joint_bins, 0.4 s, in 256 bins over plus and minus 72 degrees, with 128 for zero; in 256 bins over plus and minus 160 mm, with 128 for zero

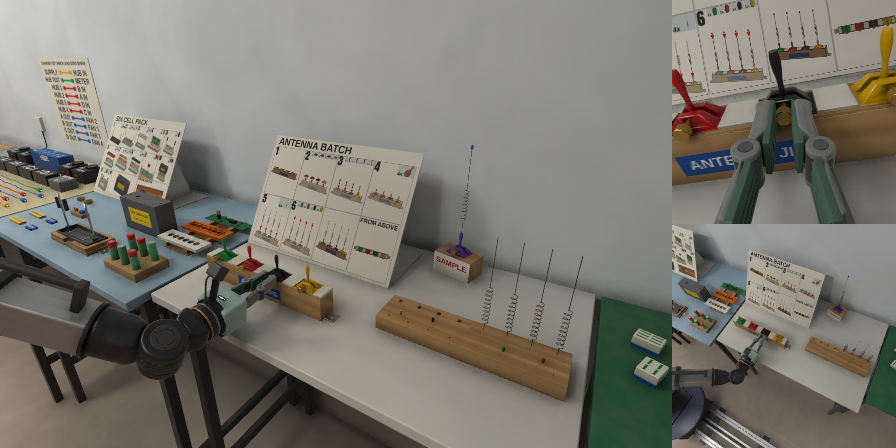R joints -36 65 108 108 107 -58 69, 547 587 60, 0 100 0, 99 0 -16, 10. Torso joints 652. Base. Camera 1034 119 476, -51 76 -41, 83 55 -2

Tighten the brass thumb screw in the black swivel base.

128 128 128 128 128 128 220 18 128 128 128 128
